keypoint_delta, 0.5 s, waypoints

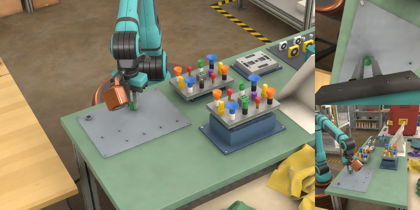R -145 1043 1405, 0 100 0, 89 0 -45, 21. Camera 1068, -4 60 80, 100 6 0

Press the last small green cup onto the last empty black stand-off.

R510480502510500496491501505
